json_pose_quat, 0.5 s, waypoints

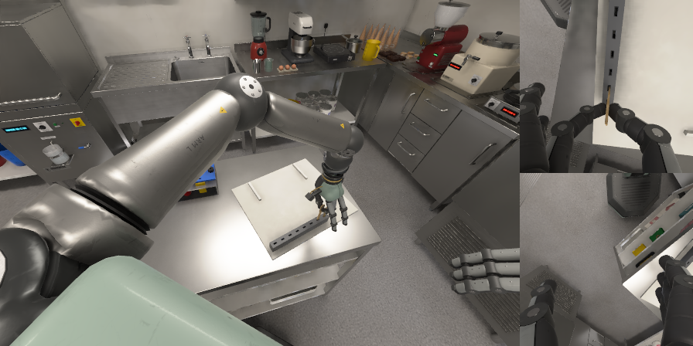R 378 -306 366, 0 0 -100, 0 100 0, 126, tips 0 -75 145, 23 74 147, 0 74 147, -23 74 147. L 589 6 127, -5 -5 -100, 58 81 -7, 0, tips 0 10 144, 23 -82 143, 0 -6 146, -23 -83 143. Base. Head 25 47. Camera 128 32 750, 61 29 -74, 43 -90 0
{"right": {"position": [0.378, -0.306, 0.366], "rotation": [0.001, 0.000, -1.000, -0.001], "gripper": 0.126, "thumb": [0.000, -0.075, 0.145], "index": [0.023, 0.074, 0.147], "middle": [0.000, 0.074, 0.147], "ring": [-0.023, 0.074, 0.147]}, "left": {"position": [0.589, 0.006, 0.127], "rotation": [0.015, -0.305, -0.952, 0.032], "gripper": 0.000, "thumb": [0.000, 0.010, 0.144], "index": [0.023, -0.082, 0.143], "middle": [0.000, -0.006, 0.146], "ring": [-0.023, -0.083, 0.143]}, "base": [0.000, 0.000, 0.000], "head": [0.443, 0.824]}

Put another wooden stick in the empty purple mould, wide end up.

{"left": {"position": [0.589, 0.078, 0.193], "rotation": [0.018, -0.322, -0.946, 0.033], "thumb": [0.000, 0.004, 0.142], "index": [0.023, -0.079, 0.145], "middle": [0.000, 0.005, 0.141], "ring": [-0.023, -0.079, 0.145]}, "head": [0.441, 0.824]}
